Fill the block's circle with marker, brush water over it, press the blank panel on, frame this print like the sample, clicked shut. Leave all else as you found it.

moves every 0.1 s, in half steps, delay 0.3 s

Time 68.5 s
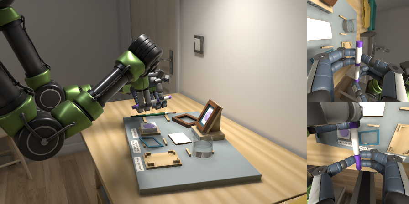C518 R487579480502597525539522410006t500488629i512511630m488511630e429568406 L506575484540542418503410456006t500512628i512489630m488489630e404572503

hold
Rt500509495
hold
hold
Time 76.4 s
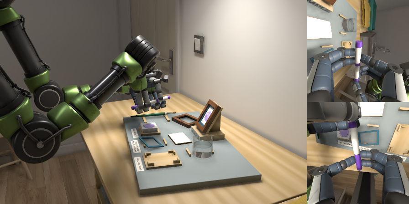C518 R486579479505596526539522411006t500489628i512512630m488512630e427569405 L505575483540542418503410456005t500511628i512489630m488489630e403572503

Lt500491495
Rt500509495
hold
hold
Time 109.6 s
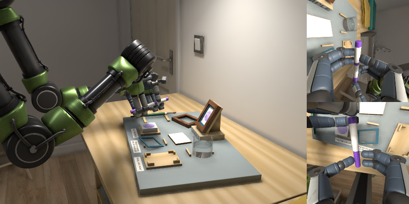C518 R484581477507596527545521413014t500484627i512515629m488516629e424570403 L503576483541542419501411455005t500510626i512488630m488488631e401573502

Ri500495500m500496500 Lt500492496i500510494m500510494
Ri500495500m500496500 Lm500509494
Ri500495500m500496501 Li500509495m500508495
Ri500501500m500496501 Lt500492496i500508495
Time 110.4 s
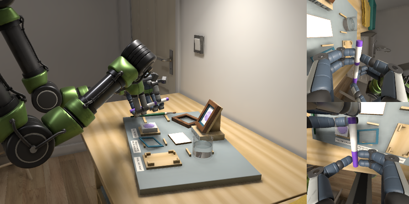C518 R484581477507596527545521413011t500480630i512508631m488507631e424570403 L503576483540542418501411455007t500511628i512488631m488488630e401573502

Rm500495496
Rt500508496
Ri500492496
hold
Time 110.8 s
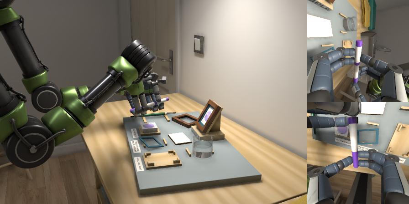C518 R484581477507596527545521413007t500483628i512507630m488507630e424570403 L503576483540542418501411455007t500511628i512488631m488488630e401573502

hold
R497498497 L499498498t500492495i500508496m500507496
R495500498 L502498499
hold
R495500498
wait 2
Li500507496m500506497
hold
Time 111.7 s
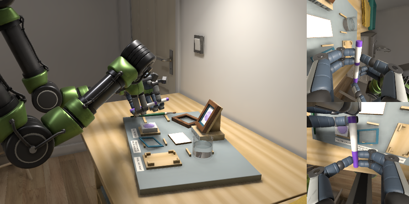C518 R484581477507596527545521413007t500483628i512507630m488507629e424570403 L503576483540542418501411455007t500511628i512488631m488488630e401573502

Rt500507497i500491495m500495498
hold
hold
Lt500491494
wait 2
Lt500496498i500504498m500503499
Lt500500501i500501500m500501500
Lt500502500i500499500m500499500
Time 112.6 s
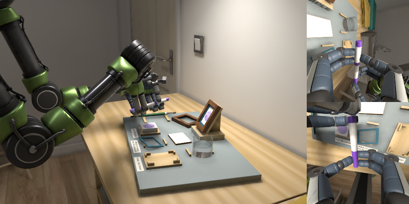C518 R484581477507596527545521413007t500482628i512507630m488506630e424570403 L503576483540542418501411455007t500511628i512487631m488487630e401573502

Rt500507497m500497498 Lt500503500i500497500m500497500
Rt500506498i500492495 Lt500504499i500496499m500496499
Rm500496498 Lt500505500i500495500m500495500
Lt500505501
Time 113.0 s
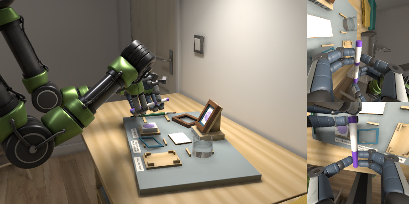C518 R484582477507596527545521413007t500482628i512507630m488506630e424570403 L503576483540542419501411455009t500513629i512486631m488486631e401573502

hold
Li500499500
Lt500501501
hold
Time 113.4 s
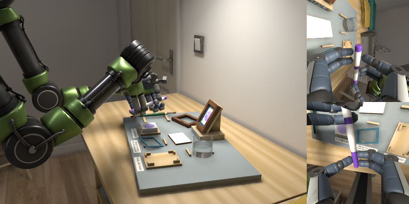C518 R483582477507596527545521413007t500482629i512506630m488507630e424570403 L504576483540542419501411455018t500518628i512482631m488482630e401573502

L497498499
L496498502
L495496504
R507498490498502501500 L494496505
R520496476497504499500 L494494507
R540498453496506500500 L494494507
R559500432495510498500 L494494507
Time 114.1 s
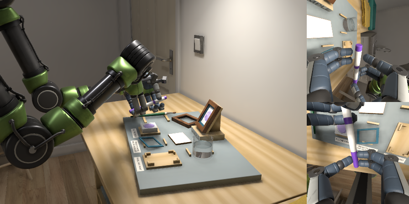C518 R483582477507596527545521413007t500482629i512506630m488507630e424570403 L503576483540542419501411455022t500520630i512481631m488481631e401573503

R574506416493512499500 L494494507
R583514406490514498500 L493494508
R586522402487512499500 L493492510
R586526404486514502500 L493492510
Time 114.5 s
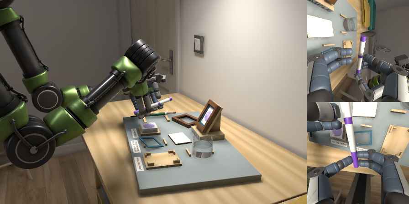C518 R489581471508597525542520412007t500482629i512506630m488507630e426570402 L503575485540542418501411455022t500520630i512481631m488481631e401573503

R585532405485514505500 L493492510
R585536407483514506500 L493494510
R584540408482512508500 L493494508
R584546408481512511500 L493494508
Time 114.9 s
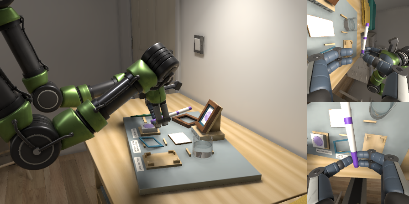C518 R503584456509598519536514408007t500482629i512506630m488507630e432568398 L502575486541542419501411455022t500520630i512481631m488481631e401573503

R578552415483512510500 L494494507
R572560422483512510500 L494494507
R554562439488510508500 L495494504
R533558461492506506500 L495494504
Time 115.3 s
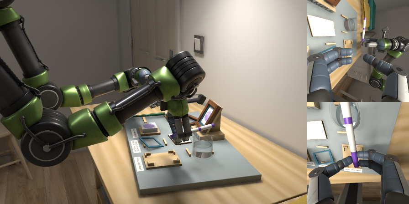C518 R517591441505599509528507404007t500482629i512506630m488507630e440565396 L501574488540542419501411455022t500520630i512481631m488481631e401573504

R513546481 L495496502
hold
R499510498499500498500
hold
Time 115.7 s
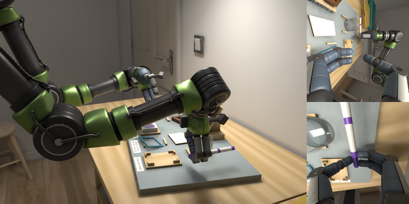C518 R527601430500600501522501403007t500482629i512506630m488507630e447561394 L501573489540542419501411455022t500520630i512481631m488481631e401573504

hold
hold
hold
hold
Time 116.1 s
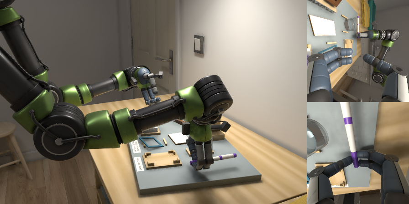C518 R527605429500600500522500403007t500482629i512506630m488507630e447561394 L500573489540542419501411455022t500520630i512481631m488481631e400573504

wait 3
R500510500500506500500
R501520502501512502500
R501526502501514502500
R500524500500512500500
R500520500500508500500
R497518499
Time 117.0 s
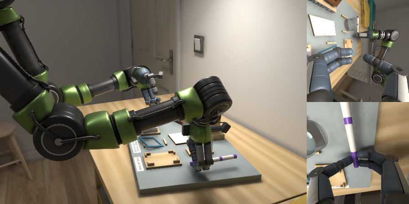C518 R527606429500600500520500402007t500482629i512506630m488507630e447561394 L500573489540542419501411455022t500520630i512481631m488481631e401573504

hold
hold
hold
Rt500505498i500495497m500497499
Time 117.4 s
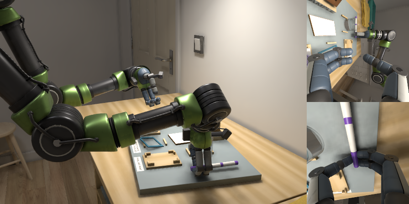C518 R528610429499600500514500401007t500482629i512506630m488507630e446561394 L500573489540542419501411455022t500520630i512481631m488481631e401573504

Rt500502499i500498499m500499499
Rt500499500i500501500m500501500
Rt500498500i500502500m500502500
Rt500497500i500502500m500502500
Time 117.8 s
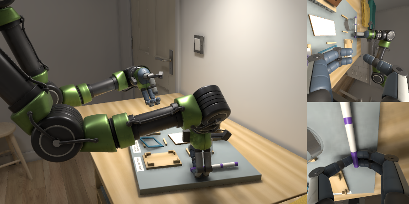C518 R528610429499600500514500401008t500482629i512506630m488507630e446562394 L500573489540542419501411455022t500520630i512481631m488481631e401573504

Ri500501499
hold
hold
Rt500498501
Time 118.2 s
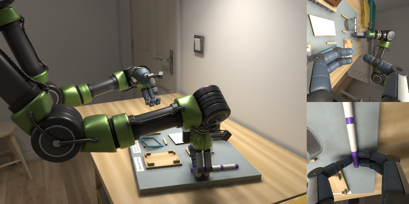C518 R528611429499600500514500401012t500480628i512509630m488509630e446562394 L500573489540542419501411455022t500520630i512481631m488481631e401573504

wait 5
Rt500489501i500515501m500514500 L497500503508498494500
Rt500477509i500523502m500522501 L498500505518496486500
R499498498t500474512i500524505m500523504 L496502511527494477500
R497496499t500476512 L497502512533492472500
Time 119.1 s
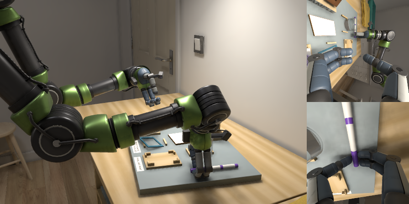C518 R528611429499600500514500401013t500479629i512509630m488510630e446562394 L500573489540542419501411455022t500520630i512481631m488481631e401573504

R496496502t500476509m500508503 L498504514537490470500
R497492503 L498506516539490469500
R497476503t500487503 L498506516541490469500
R496456502495498498500t500495501 L497504517541492469500
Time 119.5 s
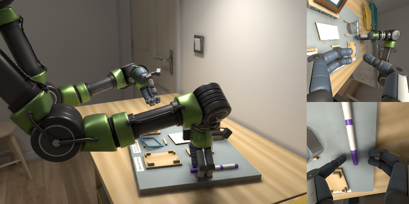C518 R528608429500600501514501401053t500462638i512532634m488532634e447561394 L500573491547547425493417444022t500520630i512481631m488481631e399573503

R493444494492490488500t500505499 L494504516541494469500
R488446483489482476500t500515495 L494502516541494469500
R485462476488476468500t500517492 L494504516541496469500
R483476472486472465500t500513492 L496504515543496470500
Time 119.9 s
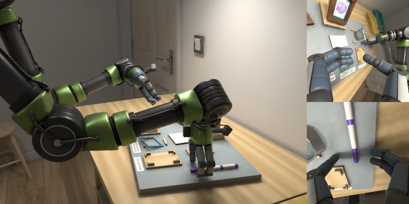C518 R528606429499600501514501401073t500445643i512534635m488535635e447561394 L501575494560553439484434427022t500520630i512481631m488481631e395575501

R486484473486472465500 L497506517544498471500
R486488473484470463500 L498506516544500471500
R486488473484470465500 L497506519542502472500
R484488474483468466500 L497506519543502474500
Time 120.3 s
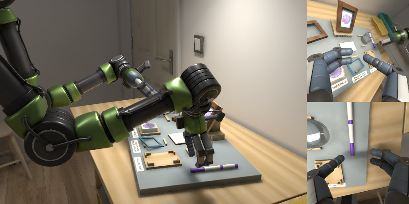C518 R526598426514599495525492404056t500461636i512535635m488535635e441564394 L500575497571553453476456414022t500520630i512481631m488481631e391575499

R484488474481468467500 L496508520546504475500
R484488474481468467500 L497508519546504475500
R485488472480468470500 L497508519546508475500
R485488472480468470500 L497508519545508478500
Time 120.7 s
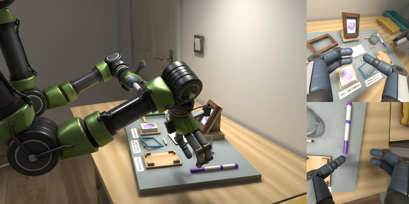C518 R525596422535593491538477410054t500464634i512535635m488535635e433569392 L500577500579551466471482406022t500520630i512481631m488481631e388576498

R485488472478468470500 L497508519546510480500
R485490472478466470500 L498508521546510481500
R485490472477466473500 L498506521546512481500
R485490472475466474500 L498506521546514481500
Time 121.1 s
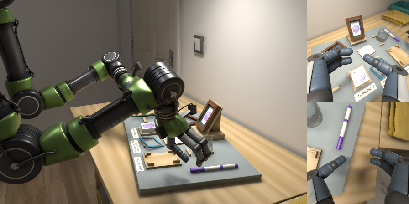C518 R523594418553584489548460422054t500464634i512535635m488535635e424572390 L500578504585547476467511406022t500520630i512481631m488481631e385576496

R487488471476466476500 L498506521547516483500
R487488471474466477500 L497508523548516485500
R487488471474466477500 L497508523548516485500
R487490471472466477500 L497508523547518488500
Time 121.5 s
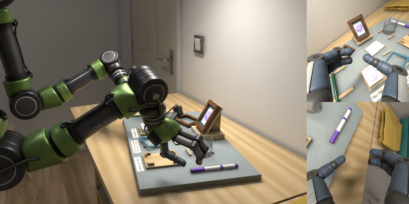C518 R521593413567573491554443438054t500464634i512535635m488535635e416574388 L500579507588543482464538415022t500520630i512481631m488481631e384576496

R485488472471466480500 L499506522548520489500
R487488471471466480500 L499506522546520490500
R487488471470466483500 L499506522547522492500
R487488471470466483500 L499506522545522493500
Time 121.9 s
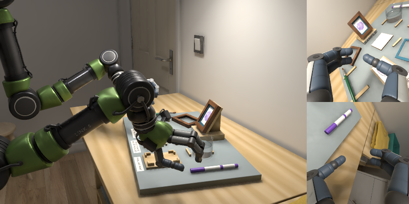C518 R520591409578563495555428458054t500464634i512535635m488535635e408576386 L500581511591540485461562432022t500520630i512481631m488481631e384576495

R487488471468466483500 L499506522546524495500
R487488471467466486500 L499506522545524497500
R489488470466466487500 L497506523546524499500
R489488470466466489500 L497506523546526499500
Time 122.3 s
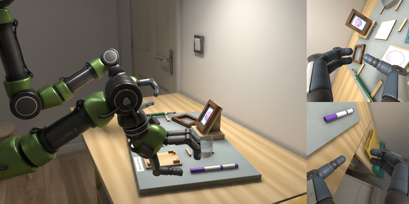C518 R518589404584554501553417481054t500464634i512535635m488535635e402577385 L500582515591539484458579455022t500520630i512481631m488481631e385576496

R487486471466466489500 L499506522545526502500
R487486471465468491500 L500506524543528503500
R487486471464468492500 L500506524544528505500
R489486470463468495500 L500506524543528507500
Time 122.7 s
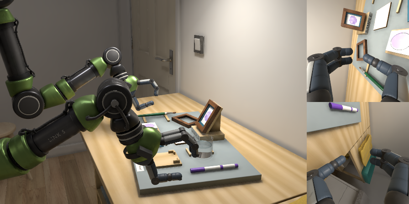C518 R516587400587548509548413507054t500464634i512535635m488535635e397577384 L500583519589542482455588483022t500520630i512481631m488481631e387576497

R489486470463468495500 L499506522543528507500
R489486470463468497500 L499504522542528510500
R489486470464470498500 L499506522541530512500
R489486470462470499500 L499504522539530513500
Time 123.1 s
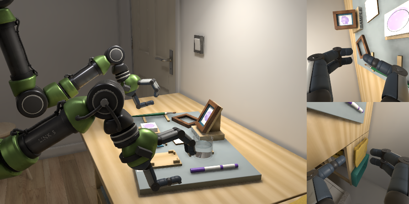C518 R515584395587547516540415533054t500464634i512535635m488535635e394577383 L501585523585549479453587512022t500520630i512481631m488481631e390576498

R489484470461470500500 L502504523540530515500
R489484470460470503500 L500504524538530516500
R489484470460472505500 L502504523537530519500
R489484470460472505500 L501504522536530521500
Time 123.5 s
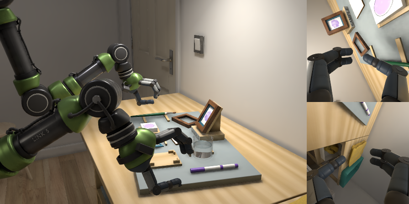C518 R513582390584550521531423556054t500464634i512535635m488535635e393577383 L501586526578559477452578539022t500520630i512481631m488481631e394575500

R488484473461474506500 L501504522535530524500
R490484472459474507500 L501504522534530527500
R490484472458476510500 L501504522532530527500
R489484470459476512500 L501504522530530528500
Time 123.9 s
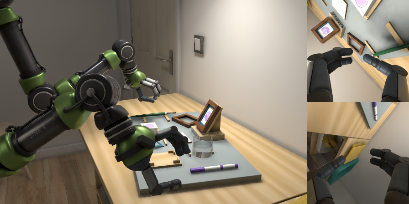C518 R511580386579556523521439576054t500464634i512535635m488535635e394577383 L501587530567571478454563563022t500520630i512481631m488481631e399574501

R490484472460476514500 L503504521529530531500
R490484472460476514500 L501504522528530533500
R490484472459478516500 L503504521526528534500
R490484472459478516500 L502504519523528536500
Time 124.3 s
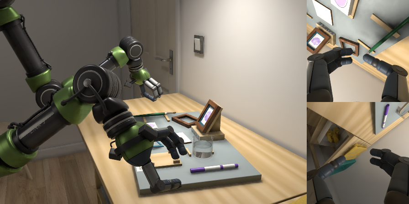C518 R510578381573565520512459590054t500464634i512535635m488535635e396577383 L501589534552583482459543580022t500520630i512481631m488481631e406572503

R490482472460480518500 L502504519522526539500
R488484473461482520500 L502504519520526539500
R489484474459482521500 L504506518521526541500
R489484474461484520500 L504510518518524540500
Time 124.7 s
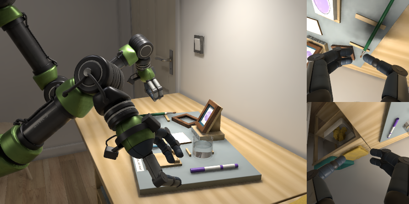C518 R508576377565575513502481598054t500464634i512535635m488535635e399577383 L501590538533594488466523591022t500520630i512481631m488481631e413569504

R490488478466486517500 L501522513514518531500
R492490482473490514500 L500532509510512522500
R495494489484494509500 L498528505
hold
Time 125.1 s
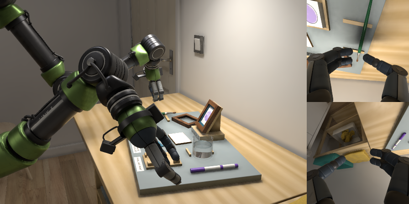C518 R506574372555583502492504600054t500464634i512535635m488535635e403576384 L501591541509599496477506597022t500520630i512481631m488481631e422564505

hold
R497498499
hold
hold
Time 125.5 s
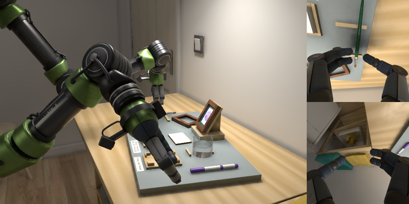C518 R506572370550587494487514598054t500464634i512535635m488535635e405576384 L501596542499600500482500598022t500520630i512481631m488481631e424563504

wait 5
R498500501 L497500499
hold
hold
R498500501 L492518497500502504500
L488536492499504507500
L485554491499504507500
L489556494
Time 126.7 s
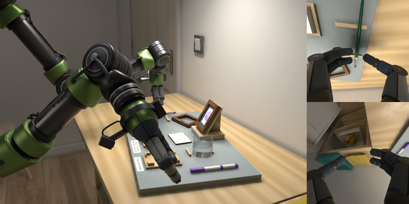C518 R506573370549587494487514598054t500464634i512535635m488535635e405576384 L501596542500600500482500598022t500520630i512481631m488481631e424563504

L492548497499502503500
L496538500
L497522499
hold
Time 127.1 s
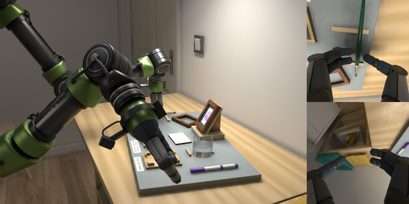C518 R506573370549587494487514598054t500464634i512535635m488535635e405576384 L499604541496600499484500599022t500520630i512481631m488481631e422564504

hold
hold
Lt500496500i500504500m500504500
Lt500495500i500505500m500505500
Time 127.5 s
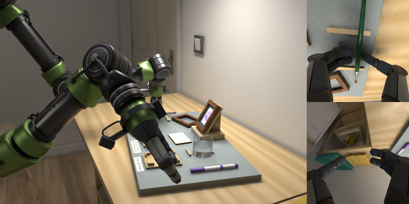C518 R506573370549587494487514598054t500464634i512535635m488535635e405576384 L499608541495600499484500599022t500520630i512481631m488481631e422565503

Lt500495500i500505500m500505500
Lt500495500i500505500m500505500
Lt500495500i500505500m500505500
Lt500495500i500505500m500505500
Lt500499500i500501500m500501500
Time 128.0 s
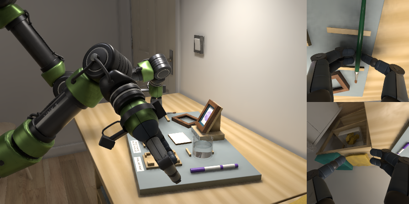C518 R506573370549587494487514598054t500464634i512535635m488535635e405576384 L499608541495600499484500599012t500515630i512486631m488486631e421565503

Lt500498498i500502499m500501499
Lt500496497i500502498m500502498
hold
Li500503498m500503498
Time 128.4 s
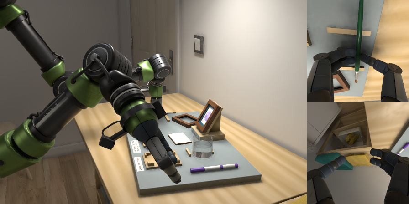C518 R506573370549587494487514598054t500464634i512535635m488535635e405576384 L499608541495600499484500599008t500513631i512488631m488488631e422565503

Lt500496498
Lm500503499
hold
hold
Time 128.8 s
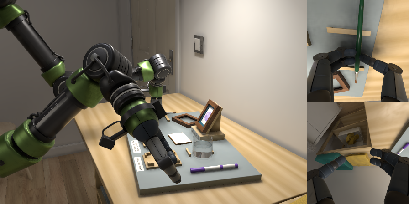C518 R506573370549587494487514598054t500464634i512535635m488535635e405576384 L499608541495600499484500599007t500512629i512488631m488488630e422565503

L498492501
L498484501
L500474500
L500466500
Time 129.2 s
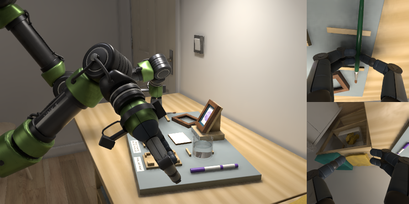C518 R506573370549587494487514598054t500464634i512535635m488535635e405576384 L499608541495600499484500599007t500512629i512488631m488488631e421565503

L500456500
L500452500
L500462500
hold
